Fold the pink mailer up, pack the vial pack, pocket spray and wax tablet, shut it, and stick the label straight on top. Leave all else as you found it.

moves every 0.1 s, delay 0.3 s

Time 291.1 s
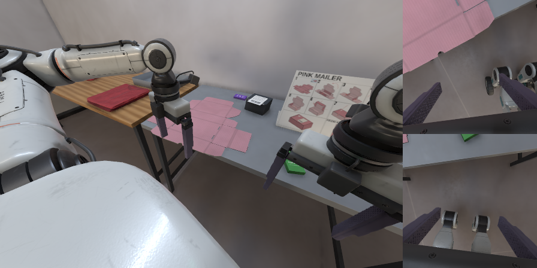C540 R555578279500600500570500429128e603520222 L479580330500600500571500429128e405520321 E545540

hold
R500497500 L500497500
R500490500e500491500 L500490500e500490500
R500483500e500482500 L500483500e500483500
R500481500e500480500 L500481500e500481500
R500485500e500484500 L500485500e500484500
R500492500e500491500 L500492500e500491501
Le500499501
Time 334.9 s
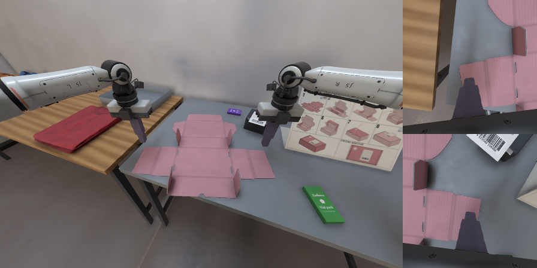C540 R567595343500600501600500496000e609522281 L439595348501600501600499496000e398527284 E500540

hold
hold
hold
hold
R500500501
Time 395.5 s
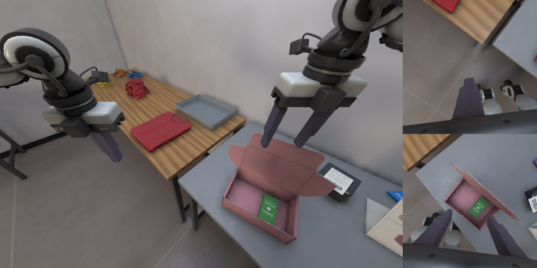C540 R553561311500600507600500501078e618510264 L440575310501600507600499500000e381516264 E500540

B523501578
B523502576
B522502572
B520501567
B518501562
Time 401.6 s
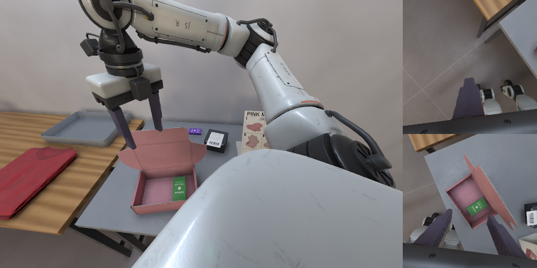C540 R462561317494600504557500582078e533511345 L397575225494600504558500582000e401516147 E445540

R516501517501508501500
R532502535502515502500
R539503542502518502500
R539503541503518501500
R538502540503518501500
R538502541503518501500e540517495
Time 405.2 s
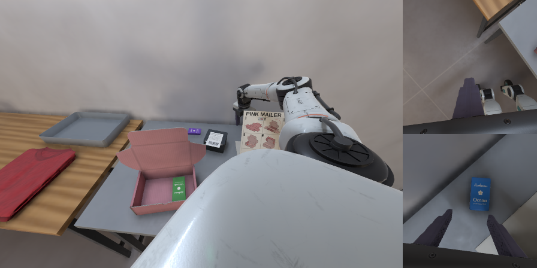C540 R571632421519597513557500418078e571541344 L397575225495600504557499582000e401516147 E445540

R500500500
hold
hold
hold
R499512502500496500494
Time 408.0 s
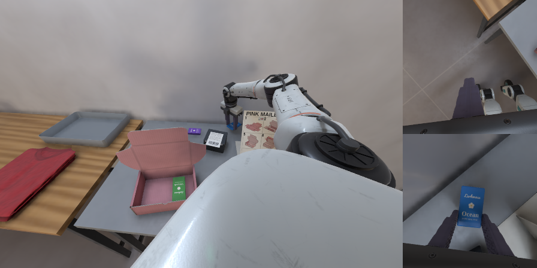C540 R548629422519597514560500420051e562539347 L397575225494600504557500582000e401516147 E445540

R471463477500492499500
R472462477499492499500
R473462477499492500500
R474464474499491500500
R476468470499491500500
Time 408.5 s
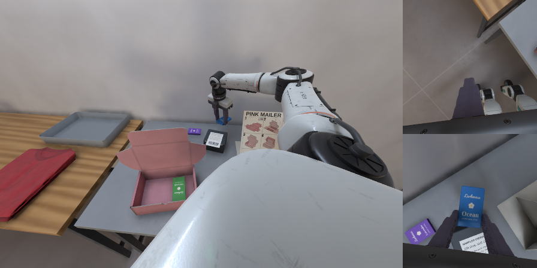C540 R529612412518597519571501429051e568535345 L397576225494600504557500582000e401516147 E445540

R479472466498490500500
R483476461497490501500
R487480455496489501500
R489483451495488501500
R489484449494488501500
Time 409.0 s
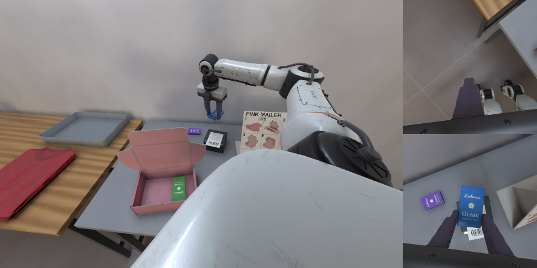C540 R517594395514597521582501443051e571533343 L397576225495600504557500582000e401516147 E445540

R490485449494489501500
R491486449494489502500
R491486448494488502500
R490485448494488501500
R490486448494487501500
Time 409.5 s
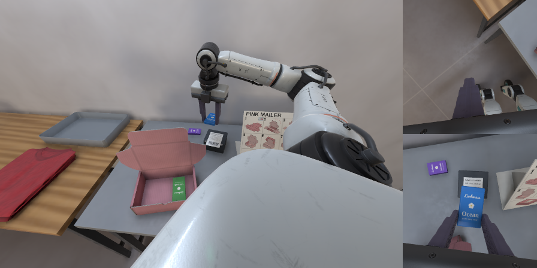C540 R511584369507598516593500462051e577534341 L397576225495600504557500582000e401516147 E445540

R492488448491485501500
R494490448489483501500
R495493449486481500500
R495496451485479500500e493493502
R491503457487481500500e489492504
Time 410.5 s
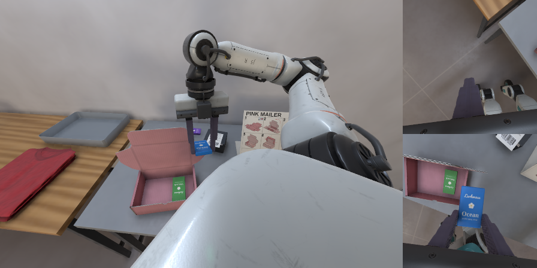C540 R499579318503599488598499521051e568527344 L397575225494600504557500582000e401516147 E445540

R458533492505498503500
R457533493505498503500
R457533493505498502500
R458533493505499502500
R461532495507500503500
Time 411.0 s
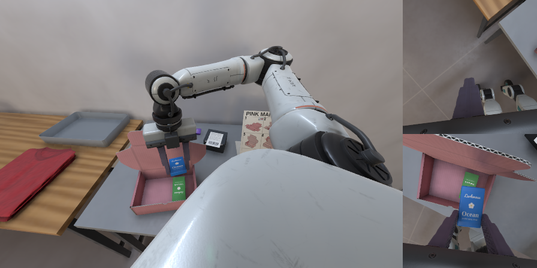C540 R480594313502600494596500527051e549523348 L397575225494600504557500582000e401516147 E445540

R465531497509503504500
R473530503513509504500e460503491
R482525507516513505500
R490514506511509504500
R497505502504504502500
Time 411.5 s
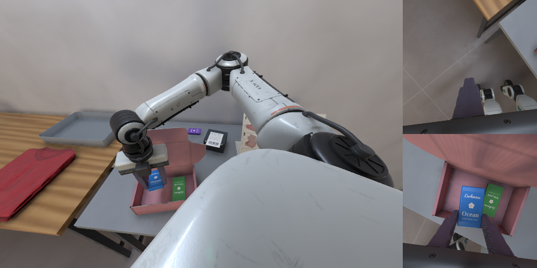C540 R458614311499599512597499523051e517526346 L397575225494600504557500582000e401516147 E445540

hold
R500500500
R500503500
R500520500
R500538500
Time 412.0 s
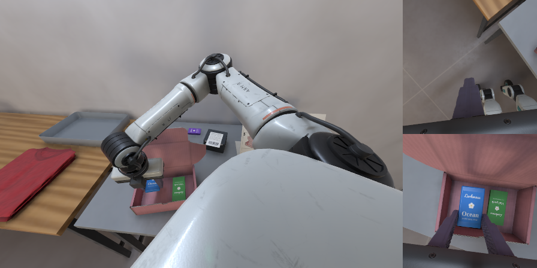C540 R456617312496597522599501514051e511526344 L397575225494600504557500582000e401516147 E445540

R500544500
R500542500
R500534500
R500524500500500500514
R500512500
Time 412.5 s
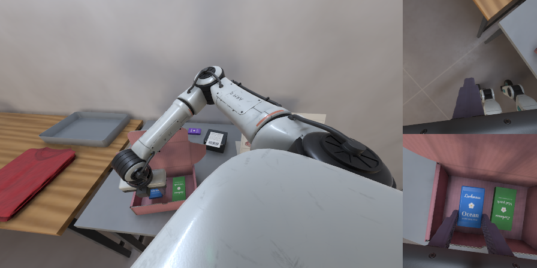C540 R456633312497597522599500514051e508534343 L397575225494600504557500582000e401516147 E445540

hold
hold
hold
hold
R500477500e503484502
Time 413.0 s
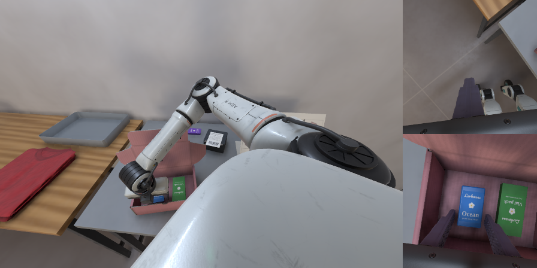C540 R456642312497597522599500514065e506541342 L397575225494600504557500582000e401516147 E445540

R501455500
R502448500500499500500
R506450500498497499500
R514452501494493498500
R524456501491490497500
R529457502490487496500
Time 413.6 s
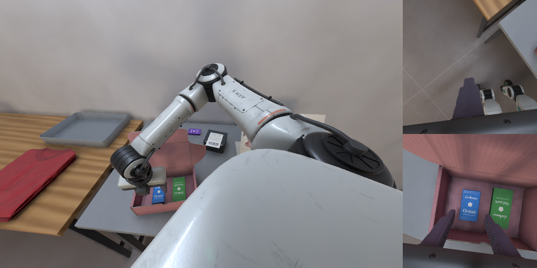C540 R456625312496598522599501515065e510532344 L397576225495600504557499582000e401516147 E445540

R531458502489487495500
R533460503490490496500
R534463506491493497500
R537467511494499497500
R539472515497505498500
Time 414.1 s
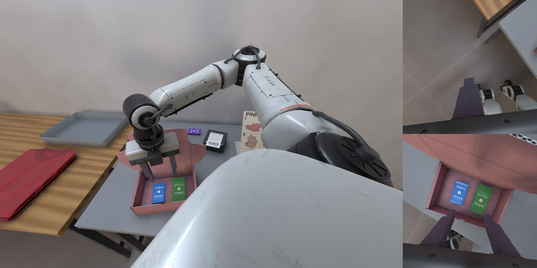C540 R470600313499600504594500535065e532523348 L397576225495600505557499582000e401516147 E445540

R541475519499511499500
R542477522500514499500
R542479523500515499500
R540482524501515499500
R534487527503513498500
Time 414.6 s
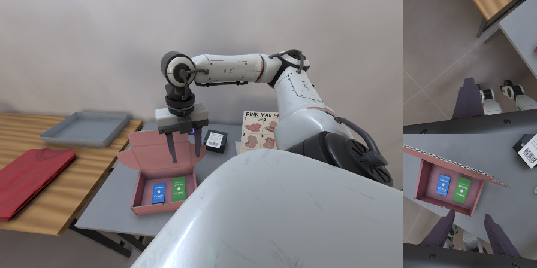C540 R491584321500600496596501528065e559525347 L397576225495600505557499582000e401516147 E445540

R525494532504511498500
R515503537505509499500
R506510542507507499500
R498516546508504499500
R493521549509502499540
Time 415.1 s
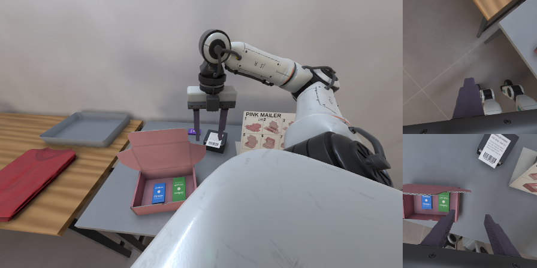C540 R508577336499600500600501505065e579534340 L397576225495600505557499582000e401516147 E445540

R490523550510502499540
R490523550510502500540
R490523550510502500540
R490522550510502500537
R490523549509502500500
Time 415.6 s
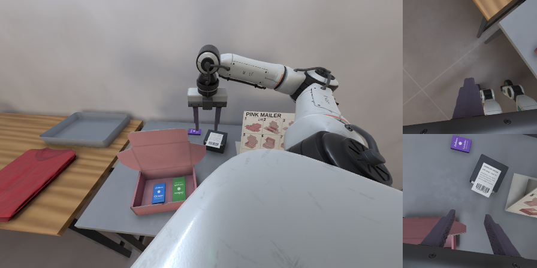C540 R506587361501599515600499498065e578535340 L397576225494600504557500582000e401516147 E445540

R489525548508502500500e484496507 Le501500500
R489527546507501500500e481495508
R488526545506501501500e479497508
R488530542504501501500e474498509
R487532541503501500500
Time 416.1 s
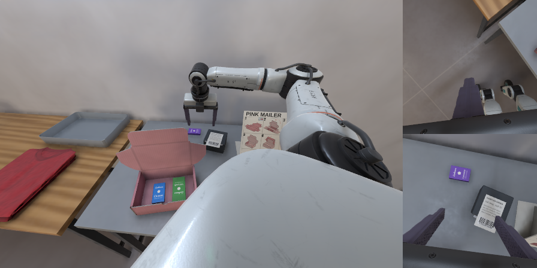C540 R499600390502595530600499494111e568532344 L397576225494600504557500582000e401515147 E445540

R486533540
R486534540
R487534540
R488531536502501501500
R492519522
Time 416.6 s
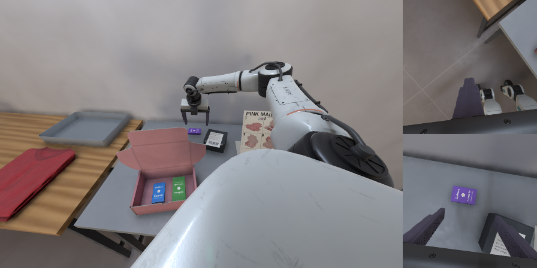C540 R493616410503594533600499492111e555532348 L397575225494600504557500582000e401515147 E445540

R496507508
hold
hold
hold
hold
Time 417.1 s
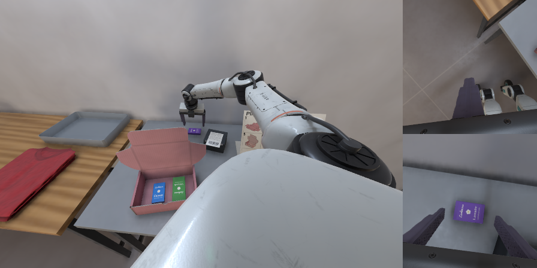C540 R489626422503594534600500491111e538538350 L397575225494600504557500582000e401515147 E445540

R500500501
hold
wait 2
R501519504500500500494
R501536508
R501539506
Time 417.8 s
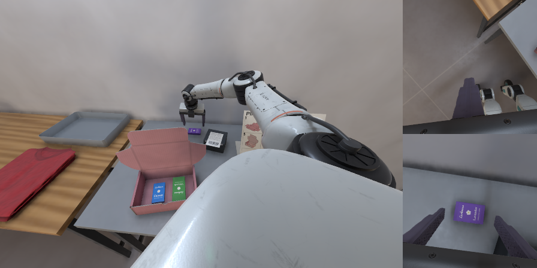C540 R489626423502594534600500492111e538538350 L397575225494600504557500582000e401515147 E445540

R500530502500501500500
R500516501
R500505500
hold
R500500500500499500471
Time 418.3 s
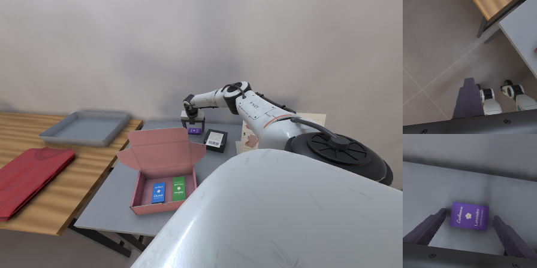C540 R489641425503594534600500491105e531547349 L397575225494600504557500582000e401515147 E445540

hold
hold
hold
hold
hold
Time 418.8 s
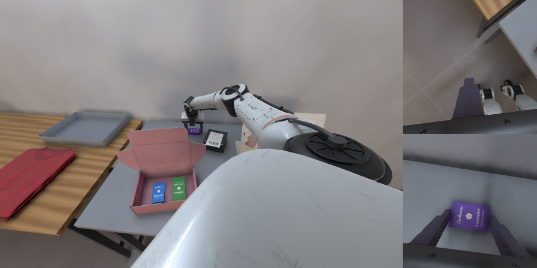C540 R489642425503594534600500491084e530548349 L397575225494600504557500582000e401515147 E445540

R500478499
R500457496
R501449488499498500500
R501452481498495500500
R501454477498494500500
R500455475498494499500e526479497
R500455475498494499500e523483496
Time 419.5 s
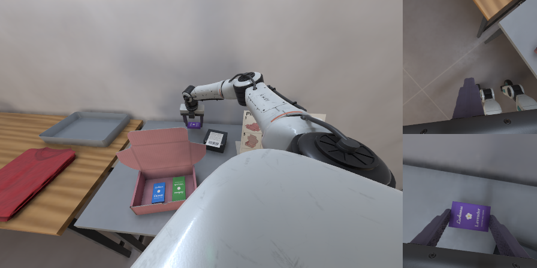C540 R489625421502594534600500494084e539539350 L397575225495600504557500582000e401515147 E445540

R500455474497494499500e521486495
R501455475497494500500
R501455475498494500500
R499456473498493499500
R497458471497493499500
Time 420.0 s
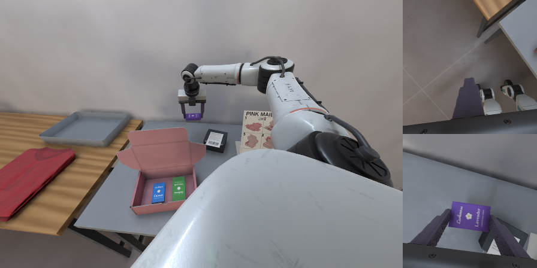C540 R489600408498595531600500506084e554529348 L397575225495600504557500582000e401515147 E445540

R494461468497493499500
R492465465497491499500
R489469462496490499500
R487471459496490499500e495487499
R485473457496489498500e492485499
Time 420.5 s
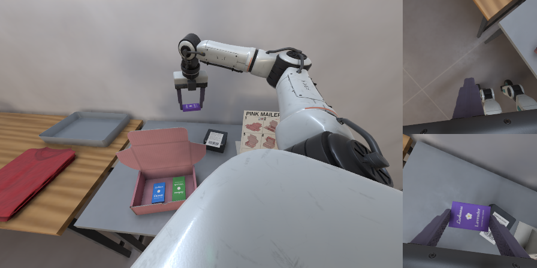C540 R488577392495596527598500519084e560525346 L397575225495600504557500582000e401515147 E445540

R484476455495489498500e489487500
R483480454495488499500e488488500
R483484454496487499500e487486499
R483488453497486498500
R483492452497486498500
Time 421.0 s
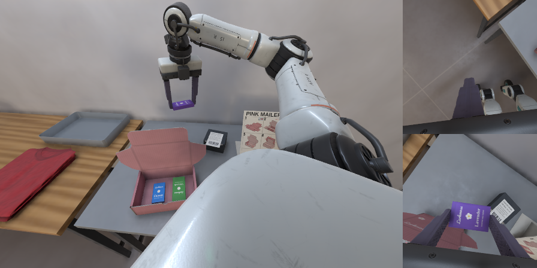C540 R481563368493598519592500539084e558519346 L397575225494600504557500582000e401515147 E445540

R483497451497485498500
R483500450497485498500
R482501450497484498500
R482501450497484499500e477487497
R483501450497484499500e475486495
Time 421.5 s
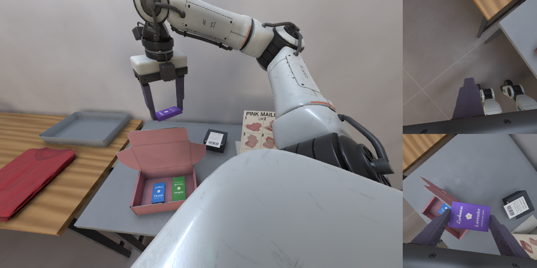C540 R471558339492599512577499564084e547511345 L397575225494600504557500582000e401515147 E445540

R485501454497486498500e474489495
R490501471497491499500e482494496
hold
hold
hold
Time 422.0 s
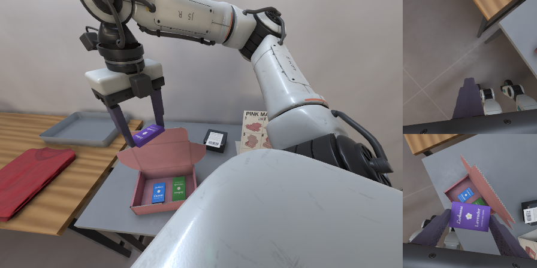C540 R463559316493600506558499581084e535506344 L397575225494600504557500582000e401515147 E445540

B500500501
B500500507
B500500517
B500500529
L500500499 B500500540
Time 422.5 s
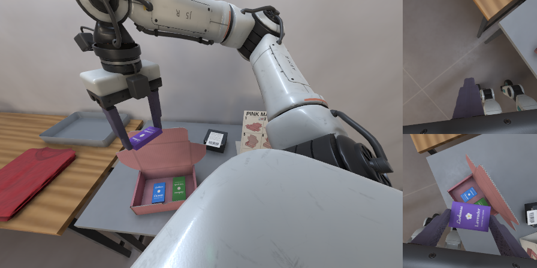C540 R462559315493600504557501582084e535506343 L397575225494600504557500582000e401515147 E445540

R499500499 B500500551
L500500499 B500500559
B500500566
L500500499 B500500571
L500500499 B500500575
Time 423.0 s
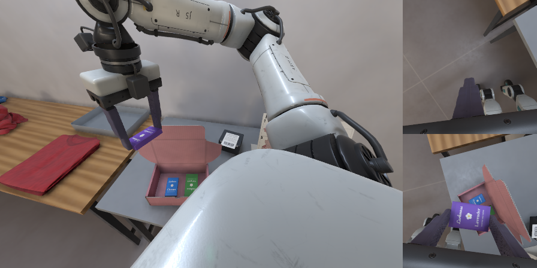C540 R462559315493600504557501582084e537506343 L397575224494600504557500582000e400515149 E445540

R500499499 B500500576
B500500575
B500500572
L500500500 B500500568
B500500561
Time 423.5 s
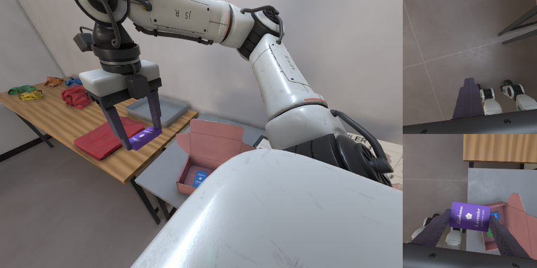C540 R462559315493600505557500582084e538506343 L397575224494600505557499582000e400515150 E445540

B500500553
R500500501 B500500543
L500500501 B500500532
R501500501 B500500520
B501500508
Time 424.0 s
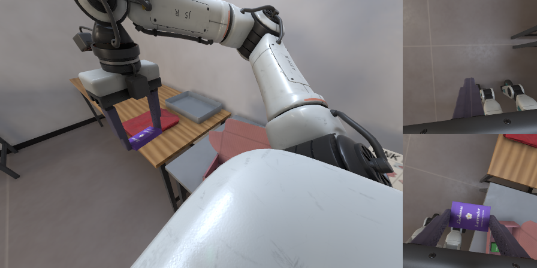C540 R462559315493600505557500582084e536505343 L397575224494600505557499582000e400516148 E445540

L501500501 B506500495
B518500482
B532499468
R499502503 L497501503 B544498456
L498501503 B552498447
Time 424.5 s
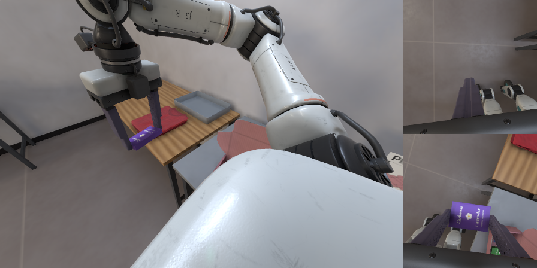C540 R462558315492600505557500582084e534506343 L397575225494600505557499582000e402516146 E445540

B558497442
B561496439
L500500501 B560496439
B555497443
B548498451
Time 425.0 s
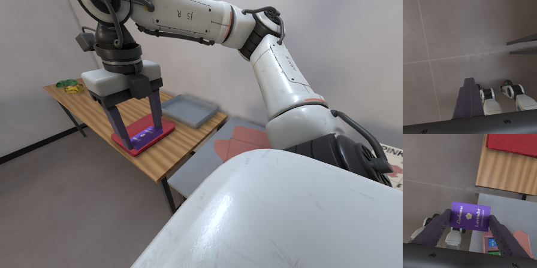C540 R463559316492600505557500582084e535506344 L397575225495600505557499582000e401515147 E445540

B539499461
R501499499501500500500 B527499472
B513499486
R501498498 L502499497 B502500494
B496500492
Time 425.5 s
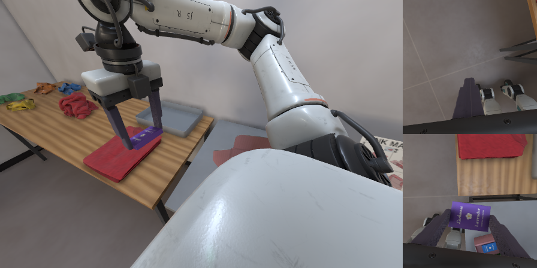C540 R463559315493600504557501582084e535506342 L397575225495600504557500582000e404515145 E445540

B493500483
B492501473
L500499502 B490501463
R501500500 L500500501 B487501455
B484500449
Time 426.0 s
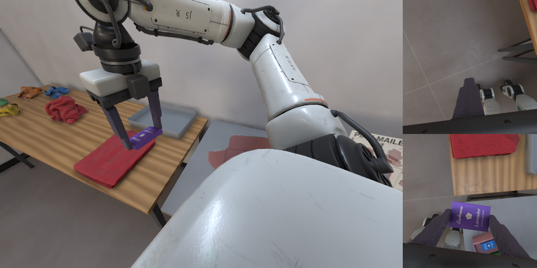C540 R463559315493600505557500582084e533505344 L397575225495600504557499582000e402515146 E445540

B482501442
B480501436
L500500500 B479501431
B478502427
R501500500 B476502424
